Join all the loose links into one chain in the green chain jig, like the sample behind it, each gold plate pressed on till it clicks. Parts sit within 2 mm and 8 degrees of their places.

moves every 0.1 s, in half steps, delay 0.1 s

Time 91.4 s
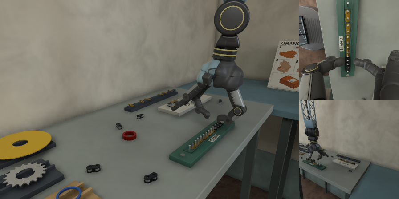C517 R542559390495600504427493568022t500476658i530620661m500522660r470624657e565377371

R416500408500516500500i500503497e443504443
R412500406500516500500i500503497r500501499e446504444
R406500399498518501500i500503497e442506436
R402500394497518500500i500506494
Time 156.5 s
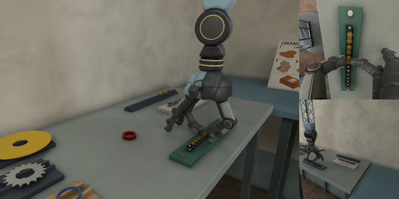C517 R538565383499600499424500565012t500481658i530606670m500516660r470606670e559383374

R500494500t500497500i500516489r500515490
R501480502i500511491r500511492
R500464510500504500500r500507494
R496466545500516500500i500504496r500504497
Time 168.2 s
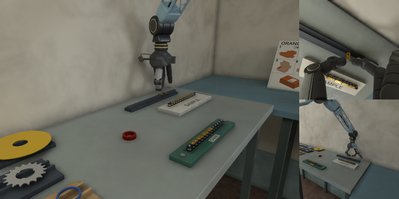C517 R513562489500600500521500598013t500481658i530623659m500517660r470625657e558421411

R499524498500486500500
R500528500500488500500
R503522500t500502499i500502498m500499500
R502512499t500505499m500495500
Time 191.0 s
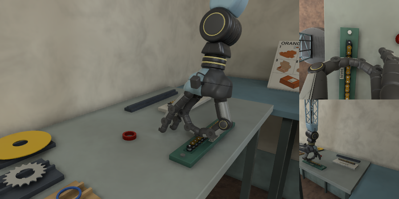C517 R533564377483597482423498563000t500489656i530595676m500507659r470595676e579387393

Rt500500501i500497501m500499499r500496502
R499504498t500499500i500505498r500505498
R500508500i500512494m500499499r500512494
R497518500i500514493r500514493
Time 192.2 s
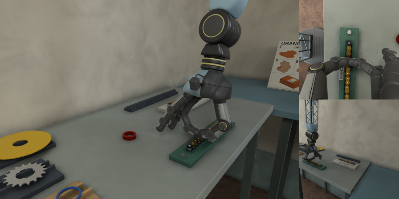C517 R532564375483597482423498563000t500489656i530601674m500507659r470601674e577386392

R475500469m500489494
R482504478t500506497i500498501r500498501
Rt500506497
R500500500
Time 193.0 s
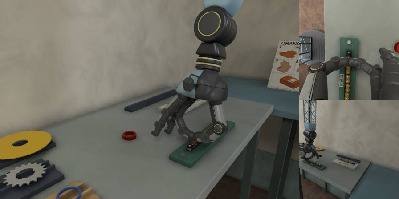C517 R528564371483597482423498563000t500488657i530593677m500507660r470591678e573387390

R499518498i500513494m500499499r500514493
R497524497i500512494r500512493
R497528497t500502500i500509495m500496499r500510494
R497526497t500504499i500502498m500492497r500503498
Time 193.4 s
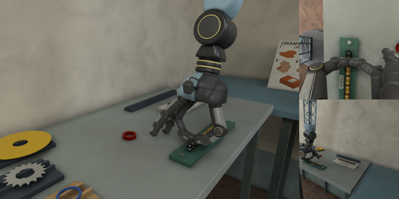C517 R528566370483597483423498564000t500488655i530605671m500508657r470605671e571388391

R499510498t500506500i500496502m500490497r500496503
R500492500i500492504m500490498r500493504
R501486502i500492504r500492504
R500486500t500505499i500492504r500493504
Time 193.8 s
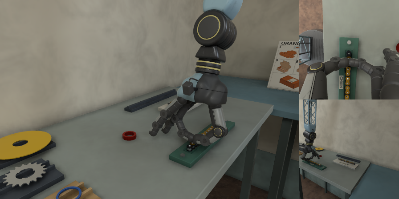C517 R528565371483597483423498564000t500489656i530602672m500507659r470602673e572387390

Rt500506498m500490495r500494503
R500498500m500489494
Rt500506497i500498501r500497501
hold
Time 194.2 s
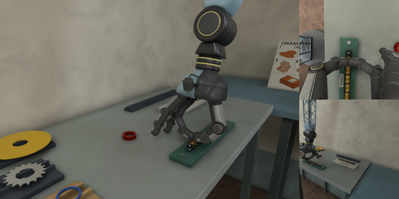C517 R528564370483597482423498563000t500489657i530596675m500507660r470596676e573386390

hold
R501488502t500501498i500505498m500495496r500506498
R503474500502500499500t500490500i500518490m500509499r500516491
R510454502503500497500t500481501i500519489m500521500r500525485
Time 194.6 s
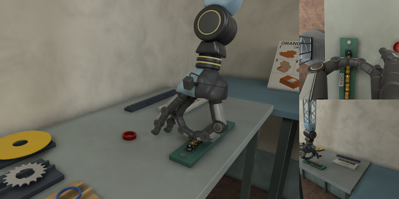C517 R528561371483597483423498564000t500487656i530601673m500508659r470601674e575384388

R515440503505500493500t500480502i500520487m500522501r500521486
R526430510510500490500t500486501i500515489r500515488
R537426513514498486500i500510492r500507493e524428394
R543428514516498484500m500502500e523436393
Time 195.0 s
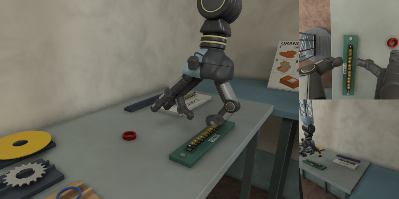C517 R533548373489599489423499563036t500470658i530623659m500529660r470622659e580371371

R546436514516500484500t500499500i500502498r500503498
R537452513514500486500i500502498m500499500r500501500
R526466510511500488500
R516482507506500492500t500501500i500503497r500499501
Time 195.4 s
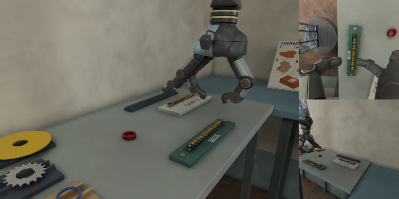C517 R541537375498600499422499563038t500468657i530622659m500529660r470625657e584362354

hold
hold
hold
hold
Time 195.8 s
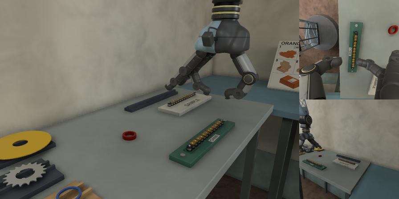C517 R542536376500600500422500563036t500469657i530622659m500529660r470625657e584362353

hold
hold
hold
hold
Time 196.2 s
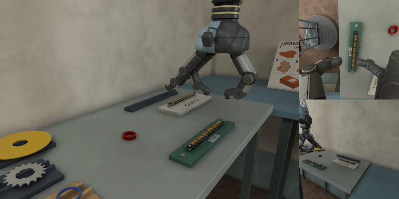C517 R542536376500600500422500563036t500469657i530622659m500529660r470625657e584362353

hold
hold
hold
hold
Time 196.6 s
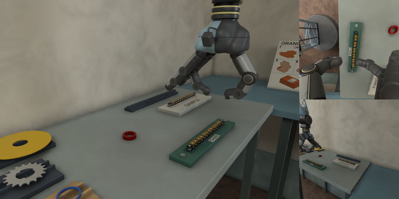C517 R542536376500600500422500563036t500469657i530622659m500529660r470625657e584362353

done
